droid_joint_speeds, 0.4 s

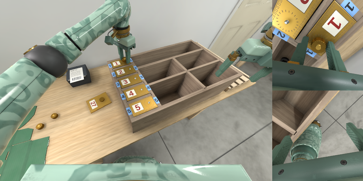R joints 99 74 -70 114 -133 135 3, 427 -373 237, 0 1 -100, -21 -98 -1, 110. L joints 92 7 -64 62 122 -136 -121, 598 58 183, -1 -1 -100, 67 75 -1, 37. Torso joints 261. Base. Head 0 54. Camera 171 0 500, 58 0 -81, 0 -100 0

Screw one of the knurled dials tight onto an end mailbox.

[0.00, 0.00, 0.00, 0.00, 0.00, 0.00, 0.00, 0.00, 0.19, 0.07, -0.39, 0.01, 0.12, 0.36, 1.79, 0.67, 0.000, 0.000, 0.000, 0.000, 0.00, 0.00]
